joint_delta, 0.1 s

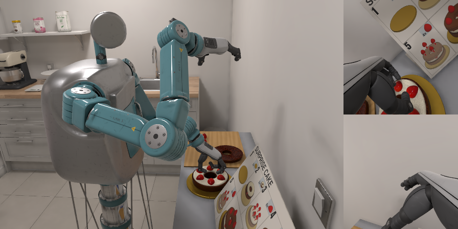R joints 80 31 -30 121 63 -86 86, 446 -57 560, 15 77 -62, 98 -3 20, 96, tips 15 -12 123, 21 106 124, 4 106 125. L joints 24 1 -48 102 -6 -87 45, 434 -13 88, 0 -5 -100, -100 9 0, 22, tips 17 -22 109, 16 -73 112, 6 -43 77. Torso joints 443. Base. Camera 381 -948 716, -10 93 -37, 100 9 -4

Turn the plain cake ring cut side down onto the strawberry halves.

L500500500500500500500548t499527516i502474514m498463547
